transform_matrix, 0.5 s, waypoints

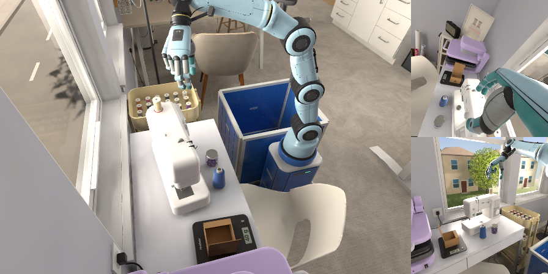R 272 -570 462, 7 9 -99, 90 -44 2, 70, tips 18 11 148, 28 99 149, 7 99 149, -12 47 78, -25 46 71. Camera 1004 -683 952, -67 15 -73, 24 97 -2
matrix: 0.432 0.899 0.073 0.272 0.894 -0.437 0.095 -0.570 0.117 0.024 -0.993 0.462; gripper: 0.070; thumb: 0.018 0.011 0.148; index: 0.028 0.099 0.149; middle: 0.007 0.099 0.149; ring: -0.012 0.047 0.078; little: -0.025 0.046 0.071

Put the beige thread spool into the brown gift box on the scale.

matrix: 0.745 0.649 0.158 0.204 0.633 -0.761 0.141 -0.703 0.212 -0.005 -0.977 0.401; gripper: 0.067; thumb: 0.018 0.013 0.148; index: 0.028 0.098 0.149; middle: 0.007 0.098 0.149; ring: -0.012 0.048 0.079; little: -0.025 0.047 0.071
